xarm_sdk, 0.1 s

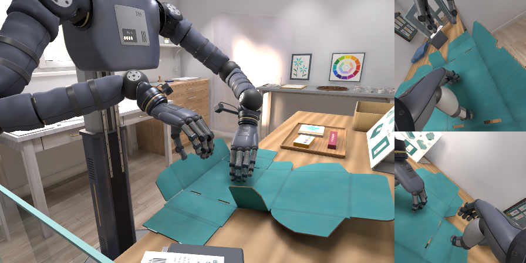R 450 -145 978, 30 2 -95, 95 10 31, 52, tips 15 13 124, 22 81 125, 4 80 125, -13 81 122, -27 83 109. L 479 38 866, 1 -1 -100, -24 97 -1, 86, tips 15 3 125, 21 -96 126, 4 -99 124, -12 -99 122, -28 -100 105. Base. Camera 755 -584 1195, -54 79 -29, 83 56 -2
right.set_servo_cartesian([449.9, -144.7, 978.2, 162.2, 0.7, 96.0])
right.set_gripper_position(464)
right.move_thumb(14.6, 12.8, 123.9)
right.move_index(21.5, 80.5, 125.2)
right.move_middle(4.0, 80.0, 125.2)
right.move_ring(-12.5, 81.0, 121.9)
right.move_little(-27.3, 82.5, 108.9)
left.set_servo_cartesian([479.3, 38.2, 866.1, -179.5, 0.3, -166.0])
left.set_gripper_position(761)
left.move_thumb(15.2, 3.5, 124.6)
left.move_index(21.0, -96.0, 126.0)
left.move_middle(3.7, -98.9, 124.5)
left.move_ring(-12.5, -98.6, 121.7)
left.move_little(-27.7, -99.6, 104.8)
base.move(0.0, 0.0, 0.0)

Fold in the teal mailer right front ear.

right.set_servo_cartesian([412.5, -164.6, 986.5, 153.3, 0.7, 93.9])
right.set_gripper_position(459)
right.move_thumb(14.6, 12.5, 123.9)
right.move_index(21.5, 80.6, 124.7)
right.move_middle(4.1, 80.1, 125.2)
right.move_ring(-12.4, 80.4, 121.9)
right.move_little(-27.3, 82.6, 108.9)
left.set_servo_cartesian([476.9, 42.2, 852.5, -180.1, -0.2, -166.2])
left.set_gripper_position(759)
left.move_thumb(14.8, 2.5, 124.8)
left.move_index(21.4, -97.0, 125.9)
left.move_middle(3.7, -98.2, 125.6)
left.move_ring(-12.4, -98.8, 121.7)
left.move_little(-27.6, -99.8, 105.2)
